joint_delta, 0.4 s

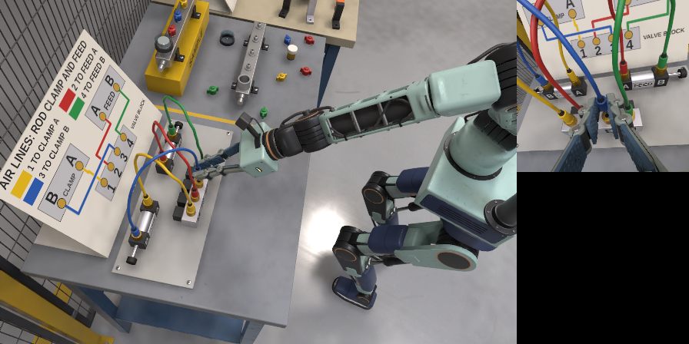R joints -71 38 -37 110 -26 -14 -131, 564 422 116, 68 40 -62, 50 -86 -1, 15. Torso joints 330. Camera 276 804 936, 19 -47 -86, -85 -52 10

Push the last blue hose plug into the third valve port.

R498536498501544467478492
